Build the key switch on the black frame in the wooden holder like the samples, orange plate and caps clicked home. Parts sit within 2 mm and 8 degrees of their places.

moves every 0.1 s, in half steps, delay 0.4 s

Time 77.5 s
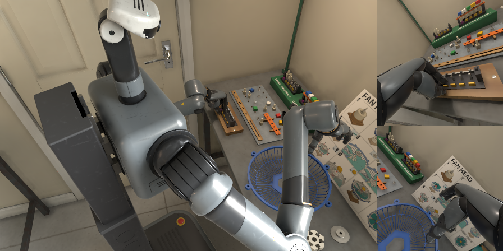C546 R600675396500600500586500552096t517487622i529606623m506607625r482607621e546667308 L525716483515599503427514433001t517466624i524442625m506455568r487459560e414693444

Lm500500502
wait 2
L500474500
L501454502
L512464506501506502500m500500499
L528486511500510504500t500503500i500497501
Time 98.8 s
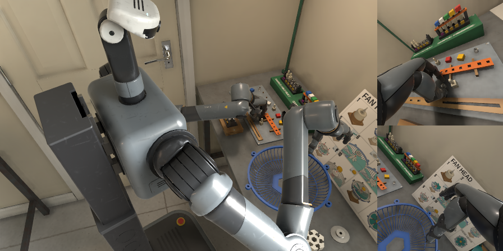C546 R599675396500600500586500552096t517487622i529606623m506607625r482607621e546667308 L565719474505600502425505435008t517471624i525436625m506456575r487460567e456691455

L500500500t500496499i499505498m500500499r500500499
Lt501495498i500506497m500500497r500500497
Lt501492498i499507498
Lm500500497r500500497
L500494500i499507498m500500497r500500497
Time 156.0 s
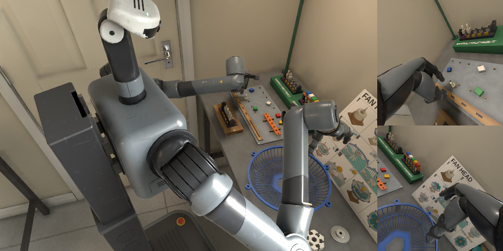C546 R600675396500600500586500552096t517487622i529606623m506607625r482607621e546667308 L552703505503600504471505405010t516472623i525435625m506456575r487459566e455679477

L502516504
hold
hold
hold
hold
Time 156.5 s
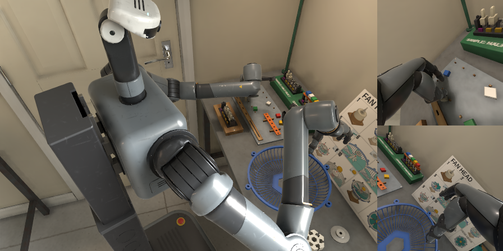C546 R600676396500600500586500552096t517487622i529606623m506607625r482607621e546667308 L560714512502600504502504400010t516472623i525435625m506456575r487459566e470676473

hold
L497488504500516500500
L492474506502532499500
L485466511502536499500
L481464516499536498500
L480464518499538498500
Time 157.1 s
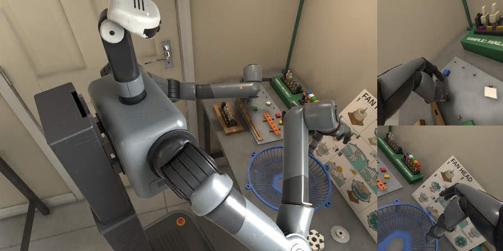C546 R600676396500600500586500552096t517487622i529606623m506607625r482607621e546667308 L560714512502600505497505400010t516472623i525435625m506456575r487459566e468676473

L480464518500538500500
L480466518500538500500
L478468519499536498500
L478472519499536498500e449482529
L481476516501538497500
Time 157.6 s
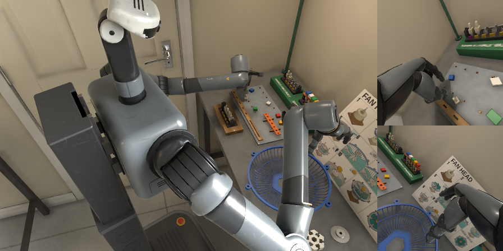C546 R600675396500600500586500552096t517487622i529606623m506607625r482607621e546667308 L556706516504600505466506406010t516472623i525435625m506456575r487459566e458676479

L485484511501538497500
L491490509500534500500
L495496504500520500500
hold
L500500500
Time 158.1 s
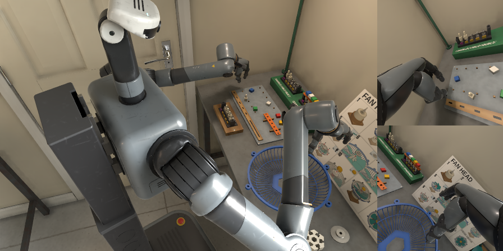C546 R599675396500600500586500552096t517487622i529606623m506607625r482607621e546667308 L551698520506600503436507423010t516472623i525435625m506456575r487459566e445672487

hold
hold
L502504495500514500500t501499500i500502500
L506508488500530500500t501495499i500505498m500500498r500500498
L510516480501534502500t500499500i500502500m500501500r500501500
L513524472501534502500t500496499i500504499m500500498r500500499
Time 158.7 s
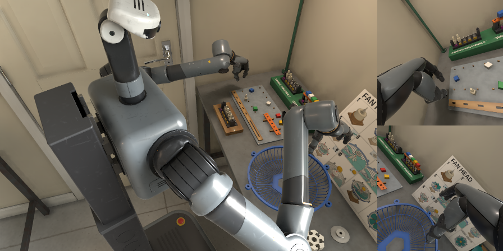C546 R600675396500600500586500552096t517487622i529606623m506607625r482607621e546667308 L550698521507600503427507432010t516472623i525435625m506456575r487459566e441670489

L515532466500534500500m500500497r500500497
L515536466500534500500t500501500i500499500m500500501r500500501
L515538466500534500500t500503501i500497501
L514538469500534500500
L511536477500534500500
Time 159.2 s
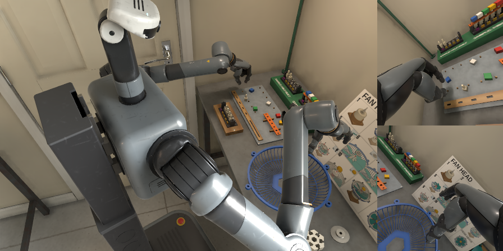C546 R600675396500600500586500552096t517487622i529606623m506607625r482607621e546667308 L553703515506600501410506457003t517468622i525440624m506456573r487460565e440669490

L508534485501532502500
L504524494501520502500
L501514497
hold
hold
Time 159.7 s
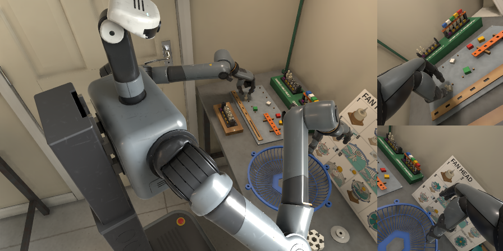C546 R600675396500600500586500552096t517487622i529606623m506607625r482607621e546667308 L556713508505600500401505487008t517471623i525437625m506457575r487460567e442668490

hold
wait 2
L500504500498494501500
L498508501497490499500
L498512501
L500514500
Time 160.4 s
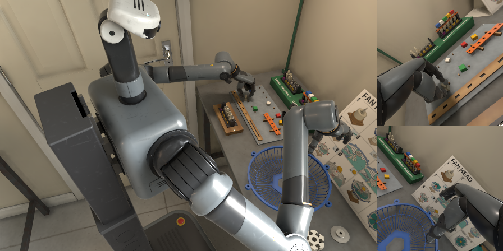C546 R600675396500600500586500552096t517487622i529606623m506607625r482607621e546667308 L557715508505600500401505490008t517471623i525437625m506457575r487460567e442668490

L500512500
L499508498
L499504498
hold
hold
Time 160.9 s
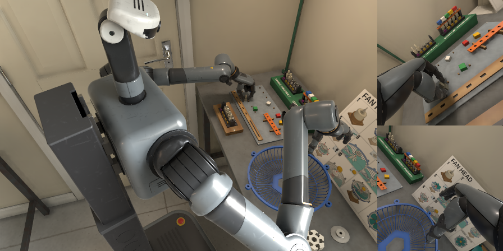C546 R600675396500600500586500552096t517487622i529606623m506607625r482607621e546667308 L557718508505600499401505485008t517471623i525437625m506457575r487460567e442670489

Lt500495500i500505500
hold
Lt500495500i500505500
Lt500496500i500505500
Li500504499m500500499r500500499
Lt501496499i500505498m500500497r500500497
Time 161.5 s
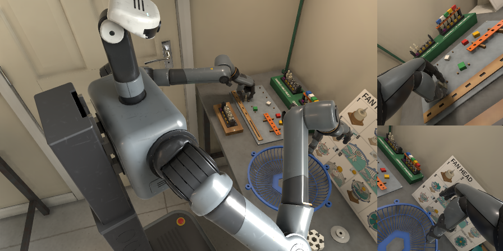C546 R600675396500600500586500552096t517487622i529606623m506607625r482607621e546667308 L557718508505600499401505485003t517468624i525440625m506457575r487460567e442670489

L500496500t501496498
L500490500t501492498i499507498m500500497r500500497
L490472494500494500500m500500497r500500497
L474450482501484502500m500500497r500500497
L451444466501476502500
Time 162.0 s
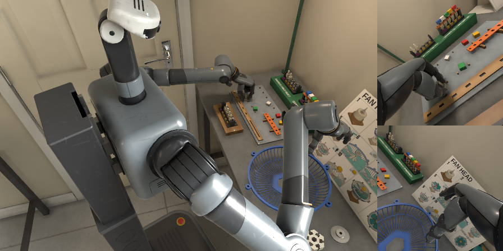C546 R600675396500600500586500552096t517487622i529606623m506607625r482607621e546667308 L557718508505600499401505485001t516467624i524442625m506457573r487460565e442670489

L430450451500474500500m500500497r500499498
L417464442500472500500
L413480439500472500500
L423498446500474500500e433510472
L440516458499474503500
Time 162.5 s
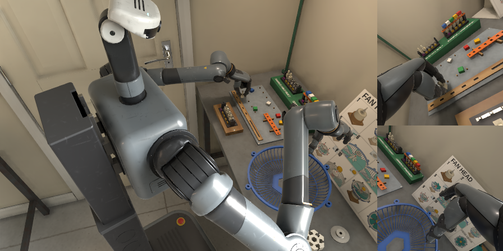C546 R600676396500600500586500552096t517487622i529606623m506607625r482607621e546667308 L549708502505600500404505473000t516466624i524442625m506457569r487460561e436670489

L463522473499478503500
L485518487
hold
L500504500
hold
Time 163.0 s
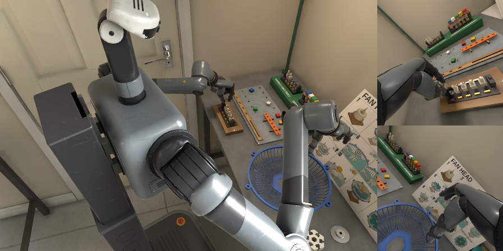C546 R599675396500600500586500552096t517487622i529606623m506607625r482607621e546667308 L529707489505600502414505449000t516466624i524442625m506456567r487459560e416674480

hold
hold
Lt503494498m500499500
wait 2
L500502500
L500506500501498497500
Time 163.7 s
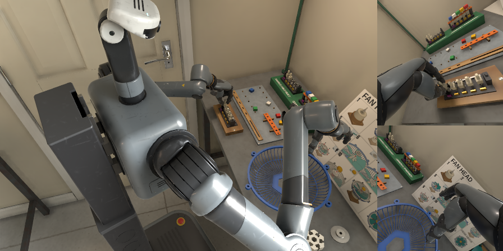C546 R600675396500600500586500552096t517487622i529606623m506607625r482607621e546667308 L529708488505600501415505448000t516466624i524442625m506456567r487459560e416675480

L500508500501496497500
L499510498
L499512498
L500512500
L500510500
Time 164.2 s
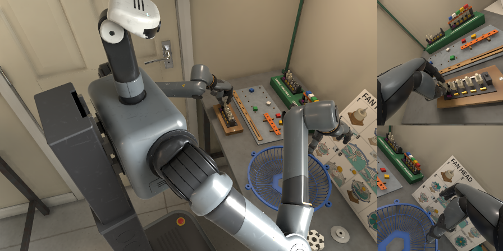C546 R600675396500600500586500552096t517487622i529606623m506607625r482607621e546667308 L529708488505600502415505447001t517466624i524442625m506456567r487459560e416675480

L500506500
hold
hold
Lt501496500i500504499
Lt500499500i500501500
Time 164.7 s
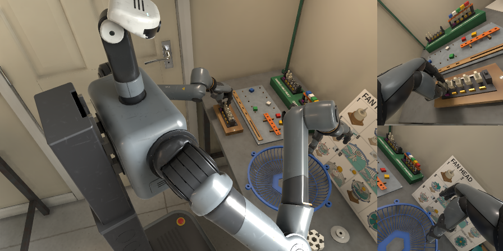C546 R600675396500600500586500552096t517487622i529606623m506607625r482607621e546667308 L529711488506600502416506446001t517466623i524442625m506456567r487459560e415676478

Lt500501500i500499500
Lt500502500i500498500
Li500498500
Lt500503500i500497500
Lt500505500i500494500m500500503r500500502
Lt500503499i500496499m500501505r500501504
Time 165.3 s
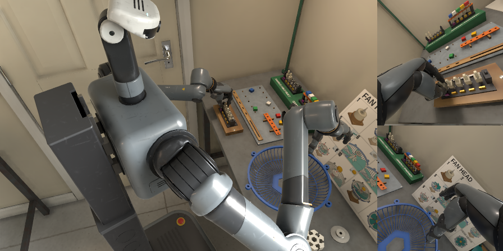C546 R600675396500600500586500552096t517487622i529606623m506607625r482607621e546667308 L529712488506600502416506446003t517468624i525441626m506456567r487459560e415676478

Lm500500505r500501505
Lm500500505r500501504
L500494500r500500503
L500482500
L504464498
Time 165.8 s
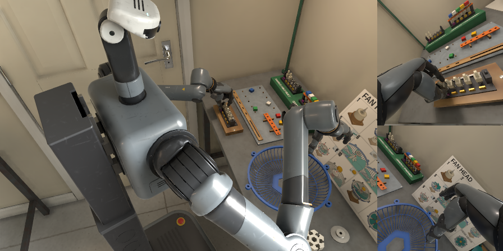C546 R600675396500600500586500552096t517487622i529606623m506607625r482607621e546667308 L529712488506600502416506446010t517472623i525436625m506456571r487460563e415676478

L514446493
L532444485t500504500i500496500
L555456476
L571476468500502500500
L580492464
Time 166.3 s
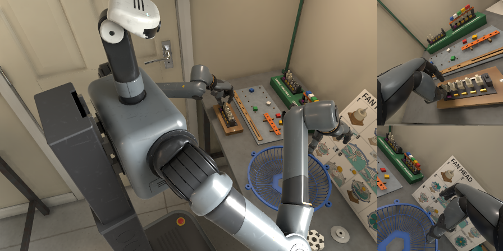C546 R599675396500600500586500552096t517487622i529606623m506607625r482607621e546667308 L530705488506600502416506446010t517472623i525435625m506456574r487460566e417675480

L583506460
L585518460
L585528460
L588536460e578502478
L584540462
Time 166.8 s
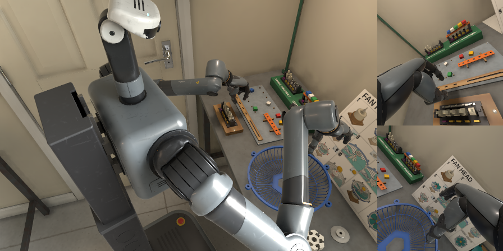C546 R600676396500600500586500552096t517487622i529606623m506607625r482607621e546667308 L549699479506600502415506447015t517475623i525432625m506456574r487460566e439679481

L577540466
L563540470
L543536479501502497500
L523530489
L508520498
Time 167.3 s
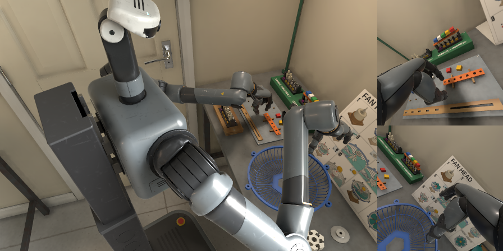C546 R600676396500600500586500552096t517487622i529606623m506607625r482607621e546667307 L569707470505600502416506447015t517475623i525432625m506456574r487460566e457679476

L500510500
hold
hold
hold
hold
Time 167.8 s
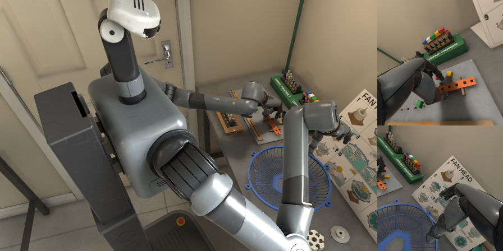C546 R600675396500600500586500552096t517487622i529606623m506607625r482607621e546667307 L578715466506600503415507448015t517475623i525432625m506456574r487460566e466680471

hold
L500506500
L500510500498500501500
L500514500
L500514500
L500512500
L498506501
L498502501
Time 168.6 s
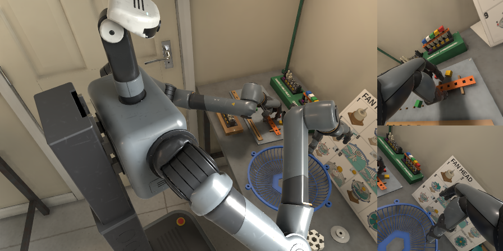C546 R600675396500600500586500552096t517487622i529606623m506607625r482607621e546667307 L578716466506600502415506448015t517475623i525432625m506456574r487460566e465680470

hold
L500500500
hold
Lt500499500i500502500
L500500500t500496500i500504500
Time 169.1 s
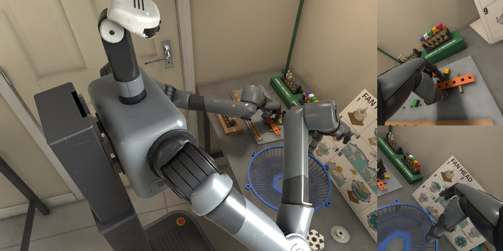C546 R600675396500600500586500552096t517487622i529606623m506607625r482607621e546667307 L578719466506600502415506448015t517476623i525432625m506456574r487460566e465681470

hold
Li500504500
Lt500498500i500504500
Lt500498501i500504500
Lt500497501i500505500
Lt500501500i500501500
Lt501496498i500505498m500500499r500500499
Lt501492498i499508497m500500497r500500497
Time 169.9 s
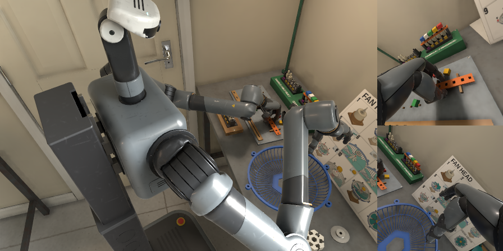C546 R600675396500600500586500552096t517487622i529606623m506607625r482607621e546667307 L578719466506600502415506448009t517472623i525437625m506456574r487460566e465681470

L500498500t501492498
L500490500t501491498i499508498m500500497r500500497
L498482501m500500497r500500497
L487472504m500500497
L469466510499500498500m500500497r500500497
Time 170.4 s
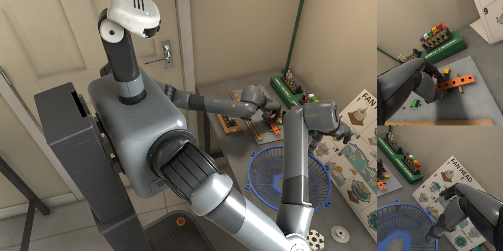C546 R600676396500600500586500552096t517487622i529606623m506607625r482607621e546667307 L578719466506600502415506448007t517471623i525439624m506456573r487460565e465681470

L443464516497498499500e451502528
L421464524m500500497r500499497
L407466529498500501500
L404470530
L403474529498500501500m500500497r500499498
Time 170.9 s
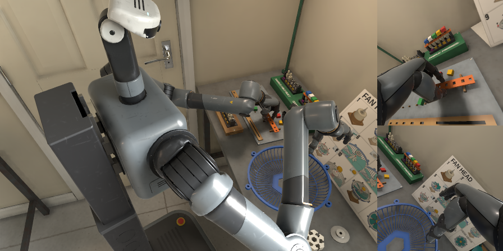C546 R600676396500600500586500552096t517487622i529606623m506607625r482607621e546667307 L575713467507600501415506448006t516470623i525440625m506456569r487460561e462680472

L405478528
L407484529496500502500
L414492528
L433500521498498501500
L457506512498498501500e452484501
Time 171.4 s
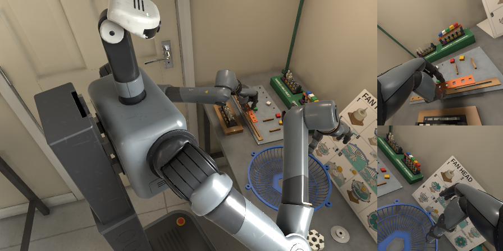C546 R600675396500600500586500552096t517487622i529606623m506607625r482607621e546667308 L551705474507600500415506447006t516470623i525440625m506456565r487459558e440680479

L481510507
L495510503
hold
hold
hold
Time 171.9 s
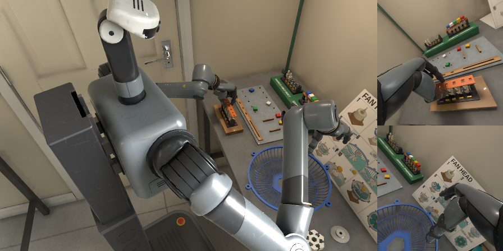C546 R599675396500600500586500552096t517487622i529606623m506607625r482607621e546667308 L531703480507600498416505446006t516470623i525440625m506456563r487458556e419676480

hold
hold
L503502501
L503504501500498500500
L501506502
L500506500
